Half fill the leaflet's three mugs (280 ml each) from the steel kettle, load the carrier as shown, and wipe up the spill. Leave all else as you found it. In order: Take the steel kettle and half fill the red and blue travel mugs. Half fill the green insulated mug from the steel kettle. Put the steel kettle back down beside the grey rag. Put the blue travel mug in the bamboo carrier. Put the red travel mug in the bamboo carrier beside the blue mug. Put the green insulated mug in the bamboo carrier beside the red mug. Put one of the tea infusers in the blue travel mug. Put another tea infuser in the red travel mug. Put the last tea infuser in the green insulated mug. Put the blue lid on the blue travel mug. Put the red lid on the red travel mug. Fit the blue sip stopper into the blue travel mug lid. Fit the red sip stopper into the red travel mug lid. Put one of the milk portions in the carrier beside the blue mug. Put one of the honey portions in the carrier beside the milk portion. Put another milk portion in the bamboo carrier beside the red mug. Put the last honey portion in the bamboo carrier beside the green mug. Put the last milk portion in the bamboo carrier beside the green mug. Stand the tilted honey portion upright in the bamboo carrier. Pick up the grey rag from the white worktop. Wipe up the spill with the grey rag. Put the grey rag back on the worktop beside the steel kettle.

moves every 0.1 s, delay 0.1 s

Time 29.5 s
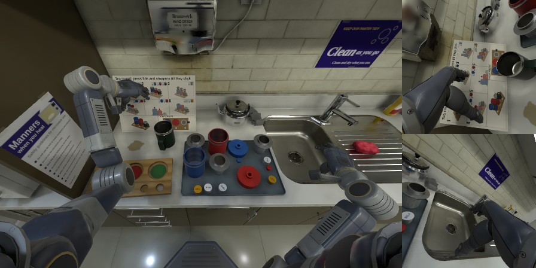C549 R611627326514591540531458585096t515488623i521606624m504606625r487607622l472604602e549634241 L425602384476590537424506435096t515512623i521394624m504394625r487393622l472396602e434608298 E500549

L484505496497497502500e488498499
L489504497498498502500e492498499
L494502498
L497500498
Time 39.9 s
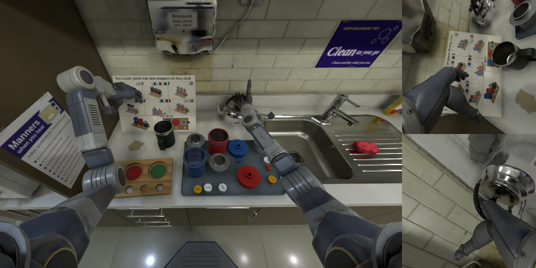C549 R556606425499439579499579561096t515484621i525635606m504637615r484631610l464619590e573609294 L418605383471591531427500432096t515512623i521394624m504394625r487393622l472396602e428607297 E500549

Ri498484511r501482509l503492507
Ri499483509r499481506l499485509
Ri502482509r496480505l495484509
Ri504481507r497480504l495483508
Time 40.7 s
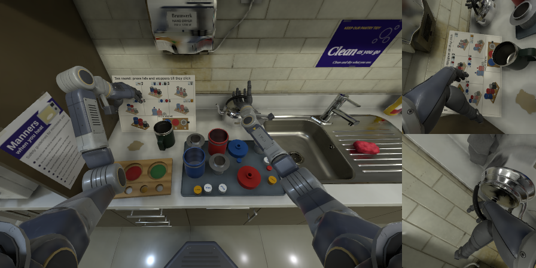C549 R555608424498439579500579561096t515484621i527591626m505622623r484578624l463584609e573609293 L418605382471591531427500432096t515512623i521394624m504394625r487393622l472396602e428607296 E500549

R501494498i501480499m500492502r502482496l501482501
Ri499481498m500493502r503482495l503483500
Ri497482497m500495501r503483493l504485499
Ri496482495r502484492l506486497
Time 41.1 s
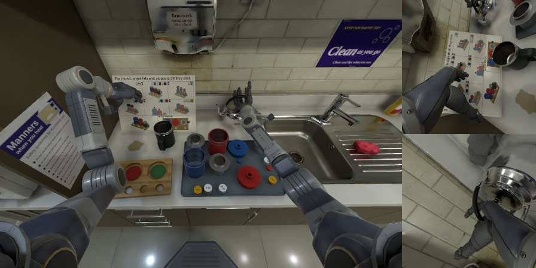C549 R555608424498439579500579561091t515484621i526571624m505609627r488555619l468568609e573609292 L418605382471591531427500432096t515512623i521394624m504394625r487393622l472396602e428607296 E500549

Ri495483495r502485491l508487497
Ri496483493r502486490l508487496
Ri497484492m500501499r502487489l507487495
R500495501i499484491m500496500r502488488l504487494
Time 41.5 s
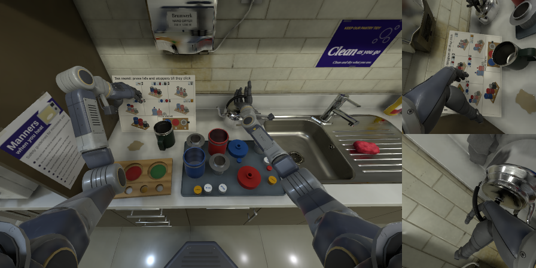C549 R556608424499439579500579561082t515484621i521552617m505609627r490537606l477554605e573609292 L418605382471591531427500432096t515512623i521394624m504394625r487393622l472396602e428607296 E500549

R500496503i499485490m500494501r502489487
R499497503i498487489m500493501r501490487l502493497
R500498503i498488488r501493488l502496497
R500499503i501488488r500496491l502495497
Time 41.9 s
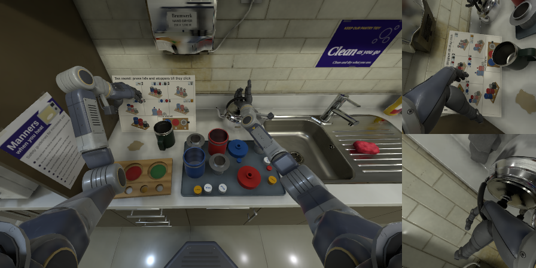C549 R555607426499438578499578562071t515484621i519537606m505603627r492525592l478545601e573608294 L418605382471591531427500432096t515512623i521394624m504394625r487393622l472396602e428607296 E500549

R501499503i502490487r500499493l502494496
R501499502i503491487r500500494l502494496
Ri501494490r500501495l502494495
Ri500497496r500502495l501494495
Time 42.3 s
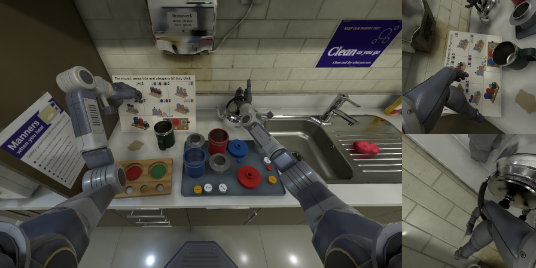C549 R555608427499438579499579562064t515484621i521524591m505602628r492522582l479539597e572606296 L418605382471591531427500432096t515512623i521394624m504394625r487393622l472396602e428607296 E500549

hold
hold
Rt498502501i499502501m499500499r500504498
Rt502524504i497508502m499487499r500502495l503496493
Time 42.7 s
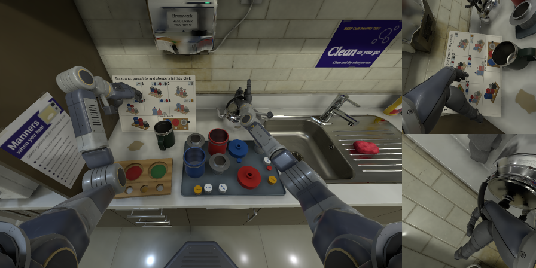C549 R556608427499438579499579562063t515484621i521523589m505602627r492525577l479534593e572606297 L418605382471591531427500432096t515512623i521394624m504394625r487393622l472396602e428607296 E500549

Rt503537506m499480500r500502495
Rt504542503m498485502r500502494l503497495
Rt505543495m500481497r499503495l502499498
R500498498t506545485i500501501m501481496r499503496
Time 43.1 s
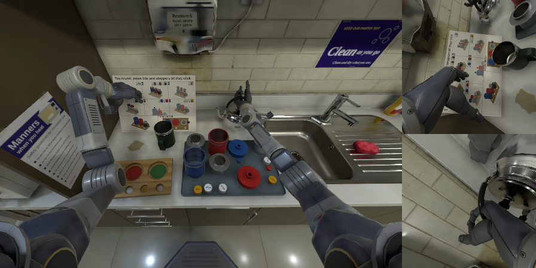C549 R556608428499439579499579561021t518522627i518531591m503584628r492527570l480531588e572606297 L418605382471591531427500432096t515512623i521394624m504394625r487393622l472396602e428607296 E500549

Rt506542480m501482495r499503496
R500498498500499500500t506540477m501483493r500503496
Rt506537474m500483492r500503496
Rm500484492r500504496
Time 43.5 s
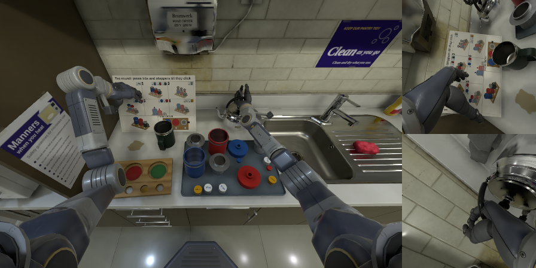C549 R556608428499438579499579562000t521545618i519538588m505558619r491532564l480531587e572605297 L418605382471591531427500432096t515512623i521394624m504394625r487393622l472396602e428607296 E500549

Rt505530478m500485490r499504497
Rt505527481m501486489r499504497l501499499
Rt504526483m500487488r499503497l501499498
Rt504526484m500489488r500503497l502499497
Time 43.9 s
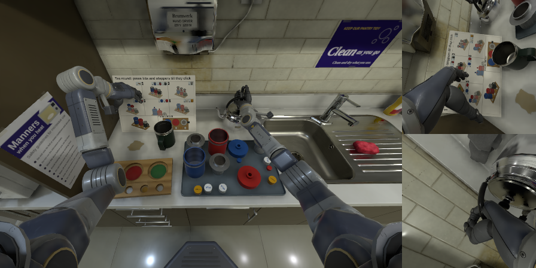C549 R556608428499438579499579561000t521547616i519539586m505540606r490536560l481530586e572605297 L418605382471591531427500432096t515512623i521394624m504394625r487393622l472396602e428607296 E500549

Rm501490487r500504497
R500498497m500491487r500504497
Rt504527481m500493487r499504498
Rt504528479m500496489r499504498
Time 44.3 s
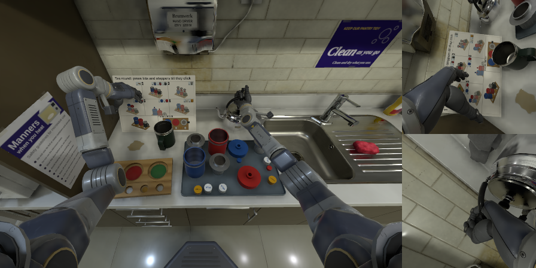C549 R556608428499439579499579561000t522548615i519539588m505530595r490538558l482530585e572606297 L418605382471591531427500432096t515512623i521394624m504394625r487393622l472396602e428607296 E500549

Rt504528479m500498491r499504499
hold
hold
hold
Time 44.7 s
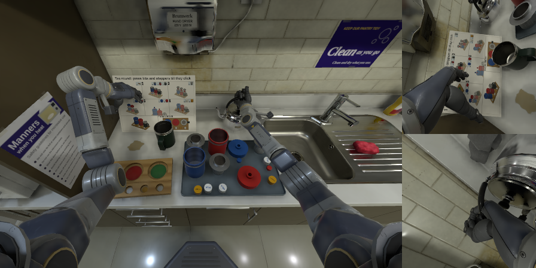C549 R556608428499439579499579561000t523551612i519539589m505529588r490538558l482530585e572606297 L418605382471591531427500432096t515512623i521394624m504394625r487393622l472396602e428607296 E500549

R500498498499500500500
R500499502495500499500
R500499505491499499500
R500499506491500499500
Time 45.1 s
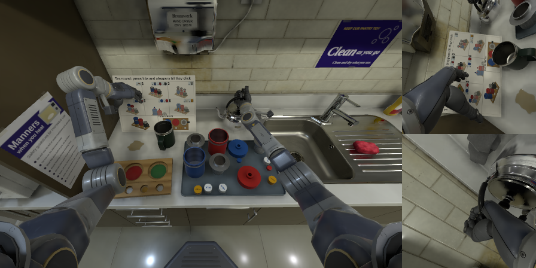C549 R556608429499445583499583555000t523551612i519539589m505529588r490538558l482530585e570607297 L418605382471591531427500432096t515512623i521394624m504394625r487393622l472396602e428607296 E500549

R499498505492499499500
R497497505493498499500e507483511
R498496505492499499500e509478513
R499493505492500499500e513471516
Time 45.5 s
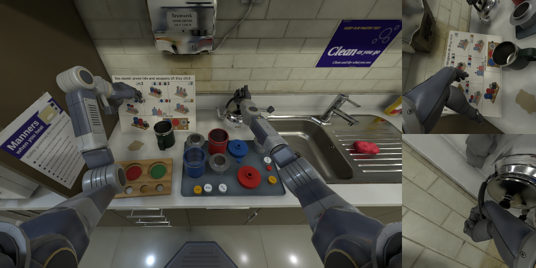C549 R555609431498452588500588548000t523551612i519539589m505529588r490538558l482530585e571604298 L418605382471591531427500432096t515512623i521394624m504394625r487393622l472396602e428607296 E500549

R499487504492500499500t500530479m501500492r500499501
R499482501493499500500i499493502r501498502 L499498497500500500500
R499479497i499494502r501497503
R500476495m501499492r501498502
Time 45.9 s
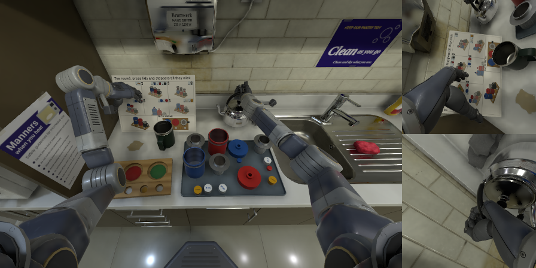C549 R555605433497459591501591541000t521552612i520541590m505530586r490537559l482530585e578594302 L418604382471591531427500432096t515512623i521394624m504394625r487393622l472396602e428607296 E500549

R498475495t501529478m501499491r500500501
R498478494t502529478r500501499
R498482494496500501500i498492501m501499491
R499485496
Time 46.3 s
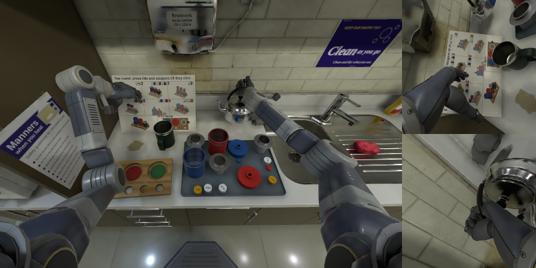C549 R555596431497460591501591540000t521554612i520542589m505531585r491537559l482530585e583588302 L418604382471591531427500432096t515512623i521394624m504394625r487393622l472396602e428607296 E500549

L500499498
hold
hold
hold
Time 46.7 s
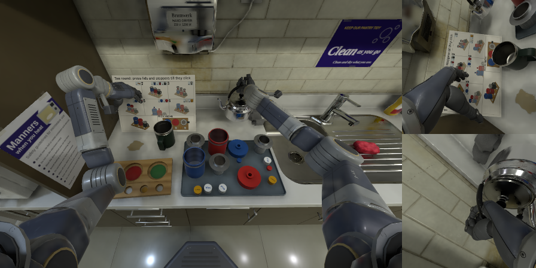C549 R555594431497460592501592540000t521554612i520543589m505531585r491537559l482530585e585585303 L418604382471591531427500432096t515512623i521394624m504394625r487393622l472396602e428607296 E500549

R498497497497500501500
hold
R499496498
R499492498497500501500
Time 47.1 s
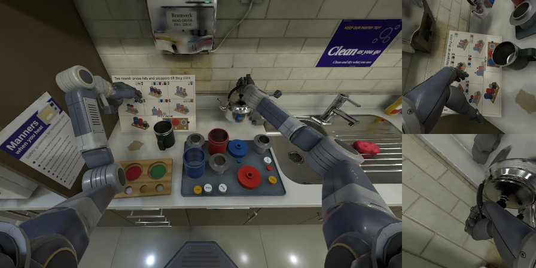C549 R555594431497461592501592539000t521554612i520543589m505531585r491537559l482530585e585585303 L418604382471591531427500432096t515512623i521394624m504394625r487393622l472396602e428607296 E500549

R499484498
R499475498
R499468498
R499464497
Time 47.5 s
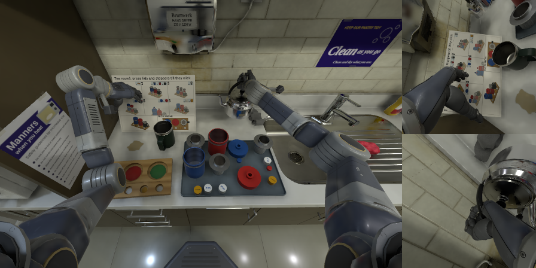C549 R555586431497461592501592539000t521554612i520543589m505531585r491537559l482530585e587579304 L418604382471591531427500432096t515512623i521394624m504394625r487393622l472396602e428607296 E500549

R498461496
R498463491
R496467482498500499500
R494476470498500497500
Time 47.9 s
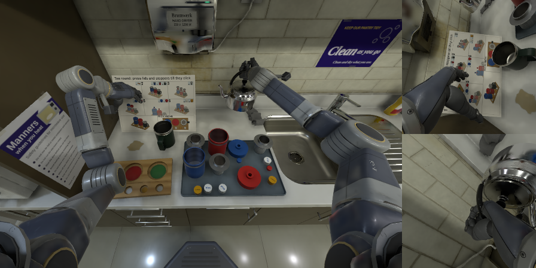C549 R555573429497461592501592539000t521554612i520543589m505531585r491537559l482530585e589572304 L418604382471591531427500432096t515512623i521394624m504394625r487393622l472396602e428607296 E500549

R493486458498499495500
R492493451499499493500e521511481
R491495450499499493500e518514481
R491495451499499493500e518505482
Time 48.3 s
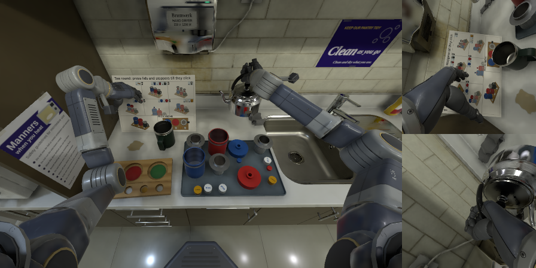C549 R551569409492461592510591540000t521555612i520543589m505531585r491537559l482530584e600575295 L418604382471591531427500432096t515512623i521394624m504394625r487393622l472396602e428607296 E500549

R490495451500499493500t500529477m501499491r499501500e518498483
R490497452500499493500e515501484
R491499453499499492500e513501485
R493506461499500492500m501499491e510502488
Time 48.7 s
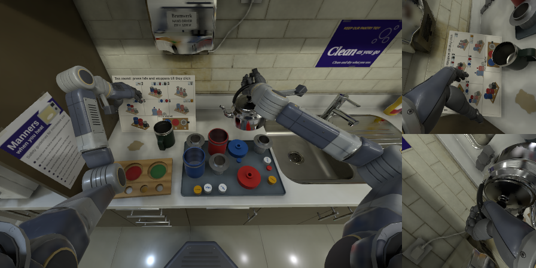C549 R547569388485460591519589542000t520555612i520543589m504532583r490538559l482530584e608577287 L418605382471591531427500432096t515512623i521394624m504394625r487393622l472396602e428607296 E500549

R495517474500500493500t502529477m501499491e505508491
R497522486499499494500m501499491r501500499e501512493
R498520494499499495500m501499491e500509496
R499512498499500496500e499503500
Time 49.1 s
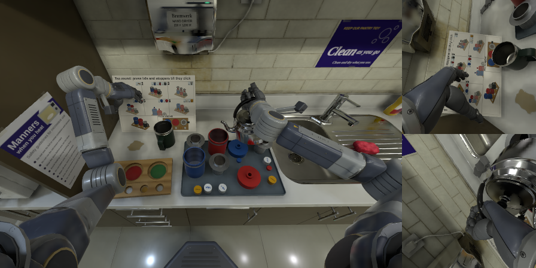C549 R546578381481460590526586544000t519556612i520543589m504533582r491538558l482530584e609583283 L418605382471591531427500432096t515512623i521394624m504394625r487393622l472396602e428607296 E500549

R499504500e499498503
Re500494504
Re500494504
Re500494504
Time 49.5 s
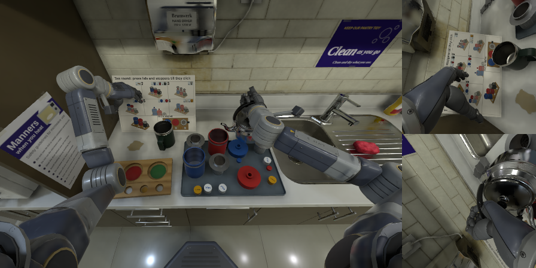C549 R546580381481460590527586544000t519556612i520543589m504533581r491537558l483530584e609584282 L418605382471591531427500432096t515512623i521394624m504394625r487393622l472396602e428607296 E500549

Re500494504
R499497498498500498500e502493503
Re501493504
Re500493504
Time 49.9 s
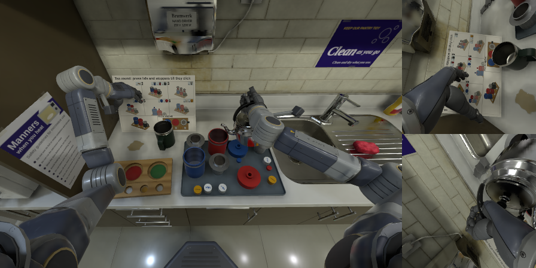C549 R546580381481460589527585544000t519556612i520543589m504533581r491537558l483530584e609584283 L418604382471591531427500432096t515512623i521394624m504394625r487393622l472396602e428607296 E500549

Re500494504
R499496498498500498500e501494503
Re501492504
Rt502528477m501500491r499501501e501494503
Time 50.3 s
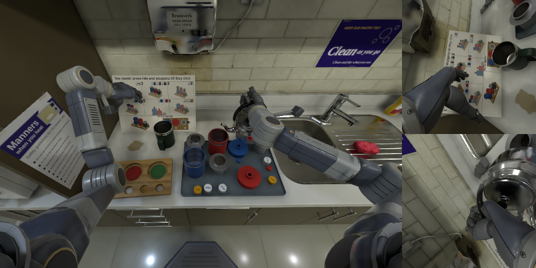C549 R546580381480460589528585544000t519556612i520543589m504533581r491537558l483530584e609584282 L418605382471591531427500432096t515512623i521394624m504394625r487393622l472396602e428607296 E500549

Re500494504
Rr498501502e500494504
Rm501500491e500494504
Re500493504
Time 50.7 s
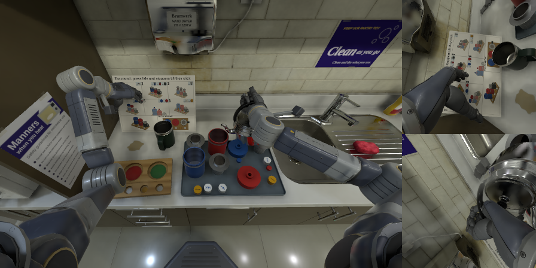C549 R546580381480460589528585544000t518556612i520543589m504534578r489538559l482530584e608584282 L418605382471591531427500432096t515512623i521394624m504394625r487393622l472396602e428607296 E500549

R499497499e501493504
R499497498498500498500e501493504
R498497498498500496500e500492505
R497497498498500494500e500491506
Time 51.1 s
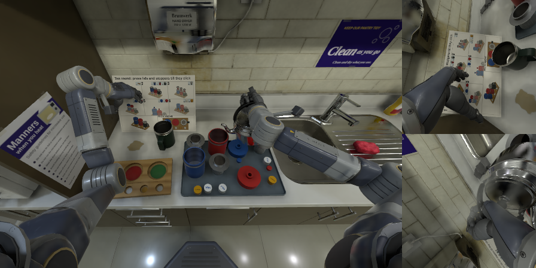C549 R545580381480460589529585545000t517556611i520543589m504535577r489538560l482530585e608584283 L418605382471591531427500432096t515512623i521394624m504394625r487393622l472396602e428607296 E500549

R495498498499500491500e499490508
R493498498500500489500e499489509
R493497498500500489500e497489510
R494497497499500489500e497489509
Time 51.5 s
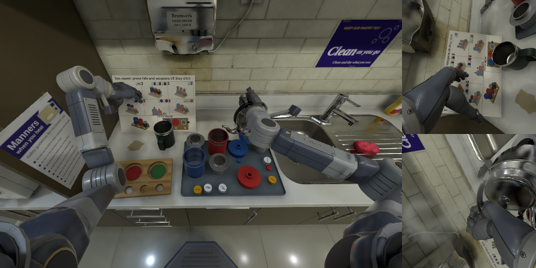C549 R543580380475461588539580546000t517556611i520543589m504535577r489538560l482530585e608582285 L418605382471591531427500432096t515512623i521394624m504394625r487393622l472396602e428607296 E500549

R495497497499500490500m501500492r502500498l501499498e498490508
R495497497499500491500r503500497l502499497e497491508
R497498498499500493500m501500492r504500496l502499496e498492506
Rm501501493r503501496l502500496e500492504
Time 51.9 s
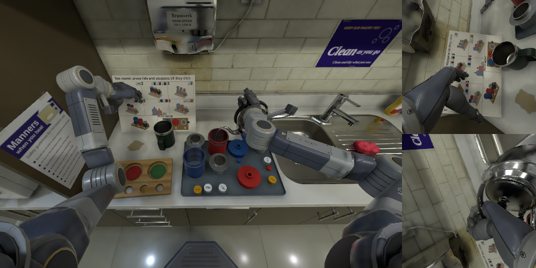C549 R541581380471462588547575547000t516556611i520543589m505537572r492537558l483529582e607581286 L418605382471591531427500432096t515512623i521394624m504394625r487393622l472396602e428607296 E500549

Rm501502493r501502497e500492504
Rm501502494r498503499e499494504
R499496498e499495503
Re500494503
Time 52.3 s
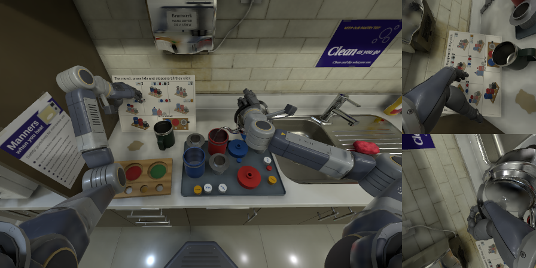C549 R541580380471462588547575548000t514557611i520543589m505540567r492537557l484529580e607581286 L418605382471591531427500432096t515512623i521394624m504394625r487393622l472396602e428607296 E500549

Re499493504
Re499494504
Re499494504
Re499493504
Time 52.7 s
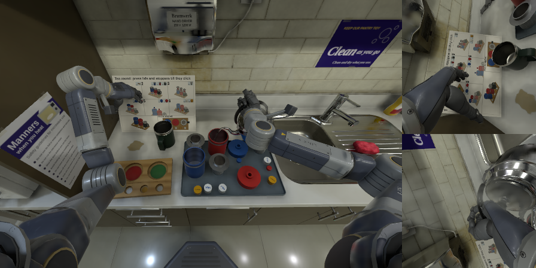C549 R541580380471462588547575548000t512558610i520543589m505541567r491538557l483529580e607581286 L418605382471591531427500432096t515512623i521394624m504394625r487393622l472396602e428607296 E500549

Re499493504
Re500494503
Re499494504
R499497498498501496500e499493505
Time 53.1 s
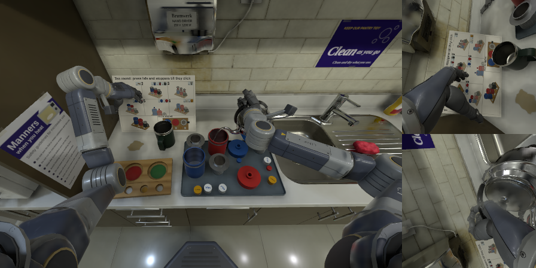C549 R541580380471462588546575548000t512558610i520543590m505541567r491538557l483529580e607581286 L418605382471591531427500432096t515512623i521394624m504394625r487393622l472396602e428607296 E500549

Re499493505
Re499494504
R499497499499501496500e500494504
R498496498e498493506
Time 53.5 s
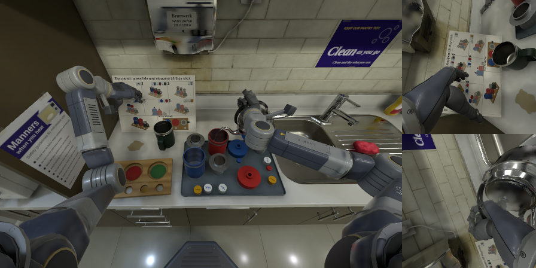C549 R541581380471462588548574547000t512558610i520543590m505541567r491538557l483529580e607581287 L418605382471591531427500432096t515512623i521394624m504394625r487393622l472396602e428607296 E500549

Re498494505
R498497498498501496500e498495505
Re498494505
R499497498499501496500e498494505
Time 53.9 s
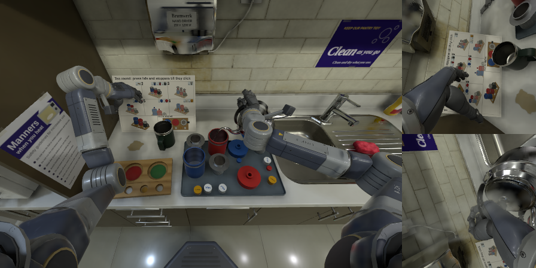C549 R541580380472463588550573547000t512558610i520543590m505541567r491538557l483529580e606581287 L418605382471591531427500432096t515512623i521394624m504394625r487393622l472396602e428607296 E500549

R499496498499501496500e499493505
R498497498498501496500e498493506
R498497498498501496500e498494505
Re499494504
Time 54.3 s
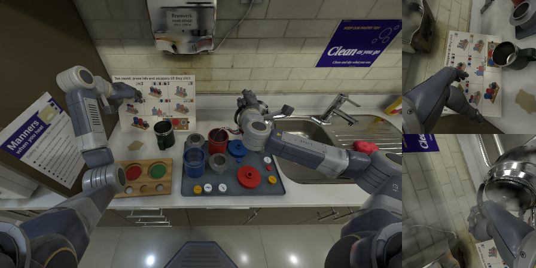C549 R540580379473463589552572546000t512558610i520543590m505541567r491538557l483529580e605581289 L418605382471591531427500432096t515512623i521394624m504394625r487393622l472396602e428607296 E500549

Re499494504
Re500494503
R499496499e500494503
Re500494503
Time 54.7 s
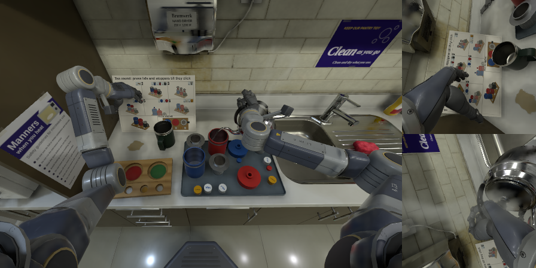C549 R540580379473463589552572546000t512558610i520543590m505541567r491538557l483529580e605581289 L418605382471591531427500432096t515512623i521394624m504394625r487393622l472396602e428607296 E500549

Re500495503
Re500494503
Re500494503
Re500494503
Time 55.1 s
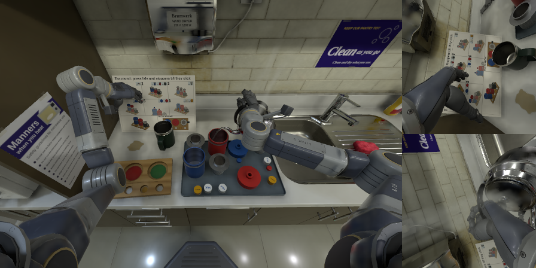C549 R540580379473463589552572546000t512558610i520543590m505541567r491538557l483529580e605581289 L418605382471591531427500432096t515512623i521394624m504394625r487393622l472396602e428607296 E500549

Re500495503
Re500494503
Re500494503
Re500494503
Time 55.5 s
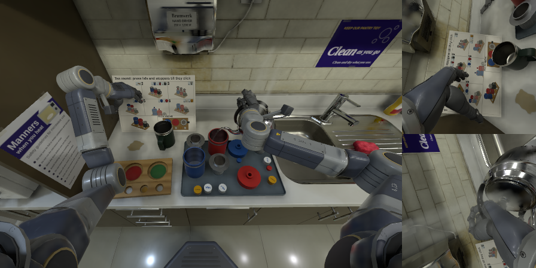C549 R540580379473463589552572546000t512558610i520543590m505541567r491538557l483529580e605580289 L418605382471591531427500432096t515512623i521394624m504394625r487393622l472396602e428607296 E500549

Re500495503
Re500494503
Re500494503
R499497498498500496500e500494503
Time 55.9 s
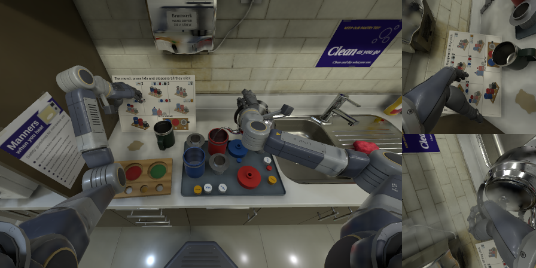C549 R540580379473463589552572546000t512558610i520543590m505541567r491538557l483529580e605580289 L418605382471591531427500432096t515512623i521394624m504394625r487393622l472396602e428607296 E500549

R498498498e500494503
R498498498499499496500e499494503
R497498498499499496500e500494503
Re499494504
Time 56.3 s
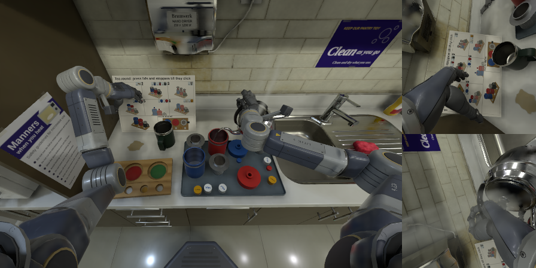C549 R540581379471463588553571547000t512558610i520543590m505541567r491538557l483529580e605580289 L418605382471591531427500432096t515512623i521394624m504394625r487393622l472396602e428607296 E500549

R497497498498499496500e498494504
R497498498498499495500e499495503
Re499495503
R498497498499500496500e499493504
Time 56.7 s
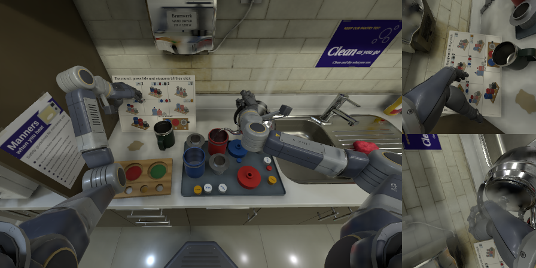C549 R539581379470464588554570547000t512558610i520543590m505541567r491538557l483529580e605580289 L418605382471591531427500432096t515512623i521394624m504394625r487393622l472396602e428607296 E500549

Re499493504
R499497499e500492504
Re500494503
Re500494503
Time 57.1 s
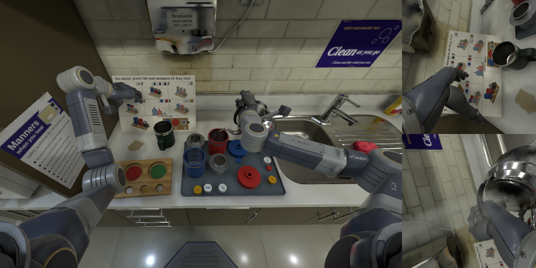C549 R539581379469463588554569548000t512558610i520543590m505541567r491538557l483529580e605580289 L418605382471591531427500432096t515512623i521394624m504394625r487393622l472396602e428607296 E500549

Re500494503
Re500494503
R499497498e501495502
Re500496502
